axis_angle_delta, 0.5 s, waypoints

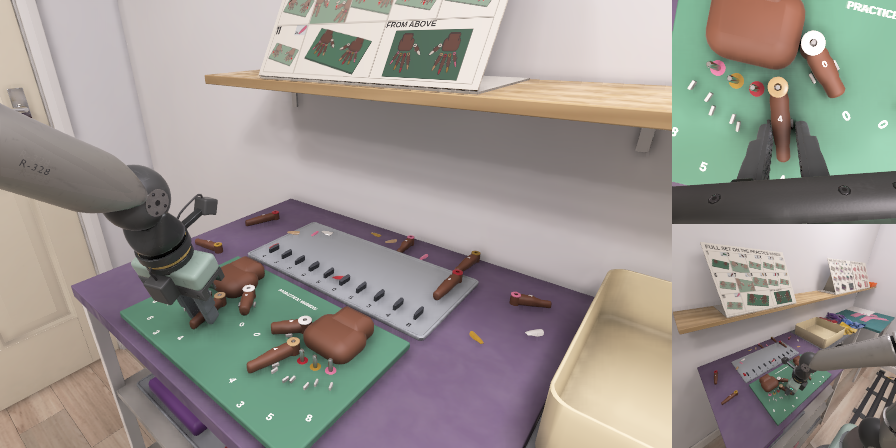R 377 101 30, 29 10 -95, 30 -95 0, 22. Base. Camera 125 -398 414, 68 60 -42, 65 -76 -2

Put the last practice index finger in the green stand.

position: 1.0 1.1 2.7; rotation: -0.26 -0.69 -0.67 0.6; gripper: 2.2
base: 0.0 -0.1 0.0
